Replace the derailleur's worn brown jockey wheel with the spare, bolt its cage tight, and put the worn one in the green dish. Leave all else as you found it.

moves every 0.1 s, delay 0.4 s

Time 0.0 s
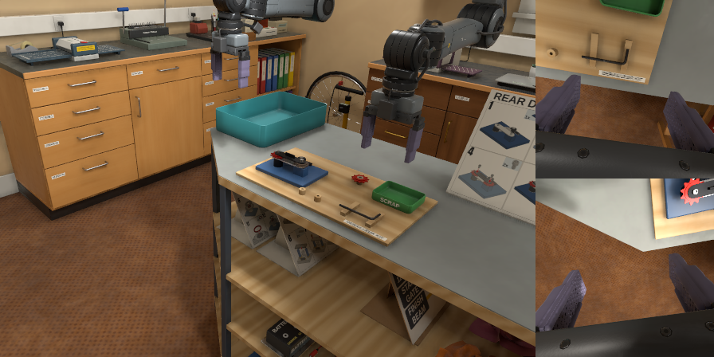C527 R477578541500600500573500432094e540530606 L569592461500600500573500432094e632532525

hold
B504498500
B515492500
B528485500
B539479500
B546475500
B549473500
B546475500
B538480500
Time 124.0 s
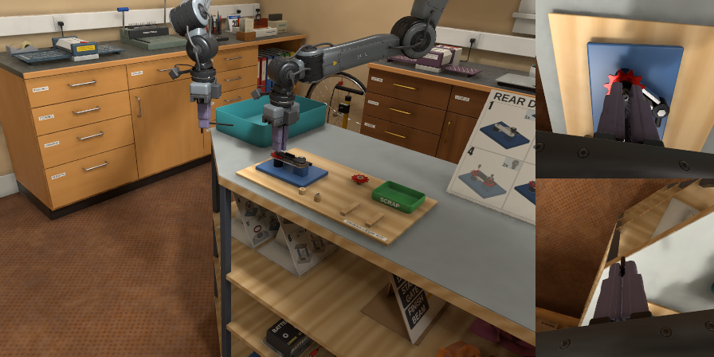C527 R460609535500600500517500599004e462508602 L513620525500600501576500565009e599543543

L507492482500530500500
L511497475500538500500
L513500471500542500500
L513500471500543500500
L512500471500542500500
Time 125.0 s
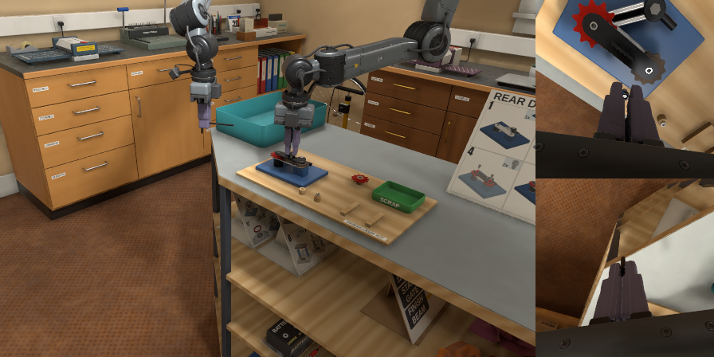C527 R460609535500600500517500599004e462508602 L521615506500600500595500469009e605544535

L506512484500542500500
L504518491500539499500
L502518496500530499500
L500514499501520500500
L500508500501510501500
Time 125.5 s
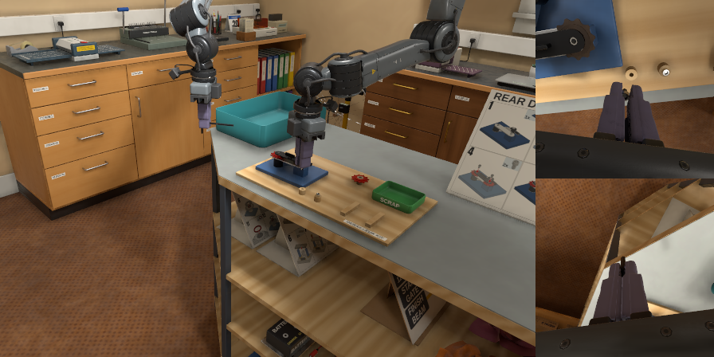C527 R460609535500600500517500599004e462508602 L527618492499600500534500406009e606541520

L500502500500503500500
hold
hold
L501507500
L501514500
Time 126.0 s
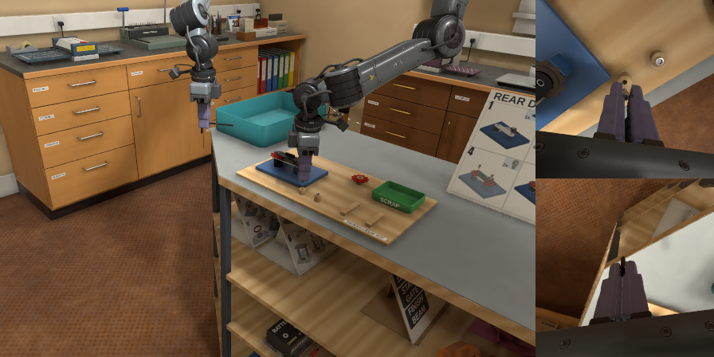C527 R460609535500600500517500599004e462508602 L528624491500600500501500400009e604539513

L501512500500500501500
L500507500
L500506501
L500505501
L500505500
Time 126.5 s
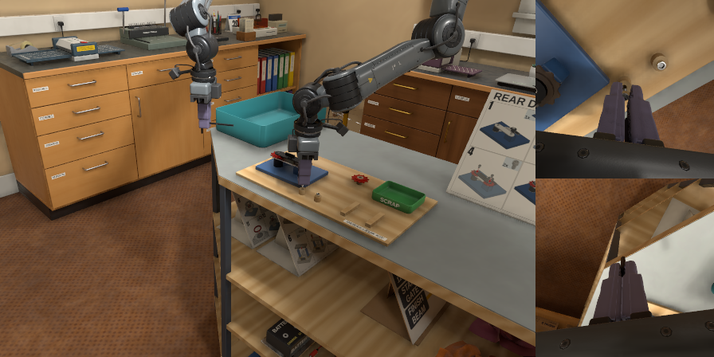C527 R460609535500600500517500599004e462508602 L528628490500600500501500400009e604538512

L500505499
L500503500
hold
L500500500
hold
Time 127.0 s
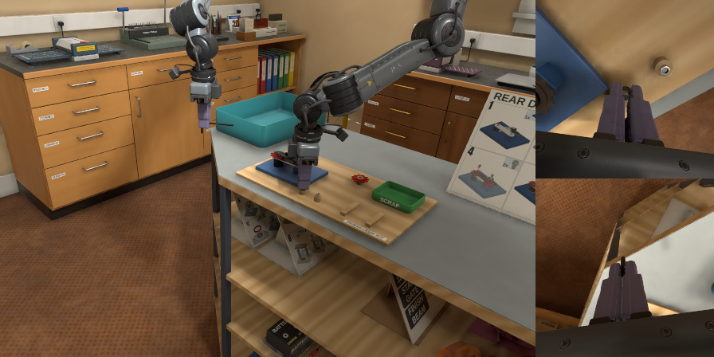C527 R460609535500600500517500599004e462508602 L528632491500600500501500400009e603538512

L500500500500500500510
L500500500500500500507
hold
hold
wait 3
L500496500
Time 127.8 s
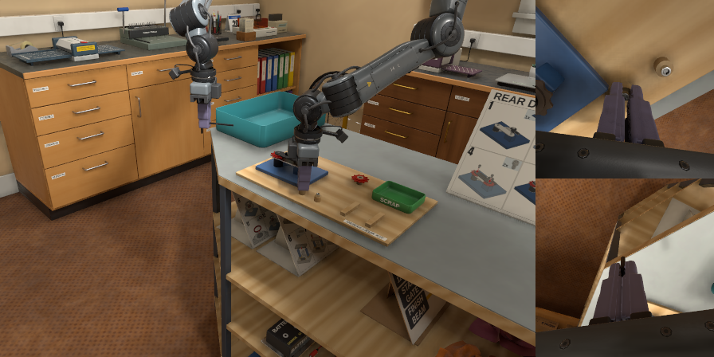C527 R460609535500600500517500599004e462508602 L528632491500600500501500400009e603538512

L500491500500501500500
L500480500500504500500
L499471504500508500503
L495467518500518500500
L490469535500529499500
